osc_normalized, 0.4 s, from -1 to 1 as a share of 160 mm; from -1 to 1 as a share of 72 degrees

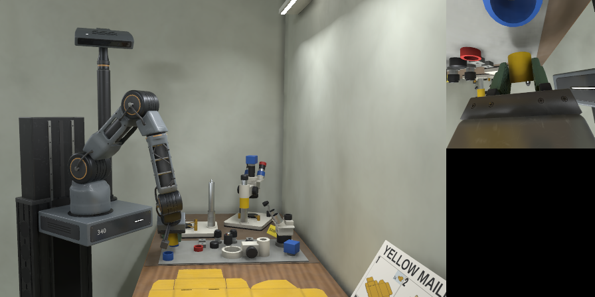R 319 153 864, -38 48 -79, -78 -63 -1, 40. Base. Camera 1277 -910 1306, -57 82 -9, 82 57 1

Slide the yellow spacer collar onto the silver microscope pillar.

[-0.043, 0.369, 0.526, 0.000, -0.003, 0.042, 0.36, 0.000, 0.000, 0.000]
